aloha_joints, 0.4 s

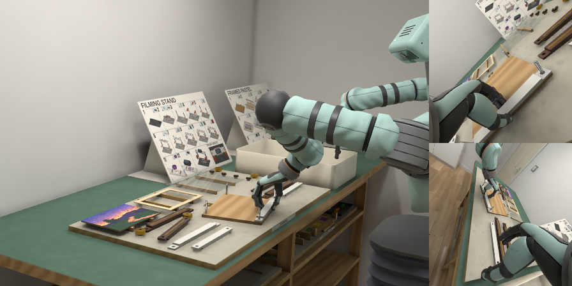R joints 69 103 -60 122 124 -49 -6, 456 -292 131, 0 1 -100, 64 77 0, 60, tips 13 3 105, 17 76 106, 4 76 105. L joints 110 36 -104 110 81 -91 148, 509 30 37, 3 1 -100, -98 -22 -3, 19, tips 12 -24 104, 18 -55 105, 4 -55 105. Torso joints 176. Base. Camera -177 1552 560, 48 -85 -20, -86 -50 4
[1.920, 0.628, -1.812, 1.925, 1.421, -1.592, 2.591, 0.23, 0.012, -0.024, 0.104, 0.018, -0.055, 0.105, 0.004, -0.055, 0.105, 1.202, 1.793, -1.051, 2.122, 2.169, -0.859, -0.106, 0.75, 0.013, 0.003, 0.105, 0.017, 0.076, 0.106, 0.004, 0.076, 0.105, 0.176, 0.000, 0.000, 0.000]

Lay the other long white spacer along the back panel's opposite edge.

[1.961, 0.660, -1.793, 1.952, 1.470, -1.604, 2.572, 0.35, 0.012, -0.019, 0.104, 0.018, -0.061, 0.105, 0.004, -0.060, 0.105, 1.202, 1.793, -1.051, 2.123, 2.168, -0.859, -0.105, 0.75, 0.013, 0.003, 0.105, 0.017, 0.075, 0.105, 0.004, 0.076, 0.105, 0.176, 0.000, 0.000, 0.000]
